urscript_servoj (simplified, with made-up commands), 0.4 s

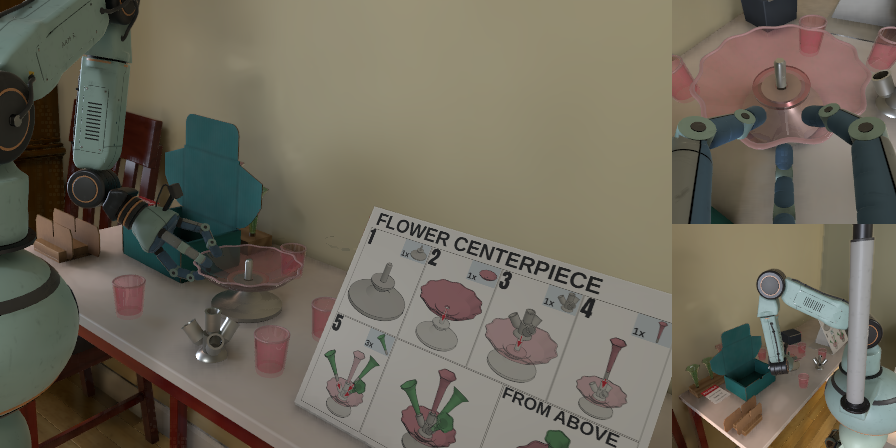R joints -29 53 131 -92 66 -48, 362 -36 860, 41 -79 -45, -86 -17 -47, 38, tips 0 -27 146, 23 13 146, -24 14 146. Torso joints 307. Base. Camera -356 -841 1306, 77 55 -31, 61 -79 9
servoj([-0.5135, 0.9283, 2.2932, -1.6067, 1.1461, -0.8306])
rq_move(187)
set_thumb([0.000, -0.027, 0.146])
set_index([0.023, 0.013, 0.146])
set_middle([-0.024, 0.014, 0.146])
set_torso([0.307])
set_base([0.000, 0.000, 0.0000])

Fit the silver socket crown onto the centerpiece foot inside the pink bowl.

servoj([-0.6479, 0.8243, 2.3089, -1.3995, 1.0903, -0.8884])
rq_move(225)
set_thumb([0.000, -0.022, 0.145])
set_index([0.016, 0.009, 0.144])
set_middle([-0.017, 0.010, 0.144])
set_base([0.000, 0.000, 0.0002])
